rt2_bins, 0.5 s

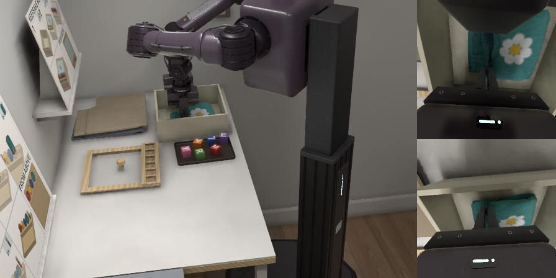R 535 -77 53, -6 7 -100, -74 -67 0, 5. L 458 -1 52, 6 -7 -100, -74 -67 0, 4. Base. Camera -719 1446 1096, 51 -69 -52, -82 -57 -5

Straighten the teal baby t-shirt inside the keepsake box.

0 131 131 135 128 128 128 239 131 130 136 128 128 128 241 128 128 128
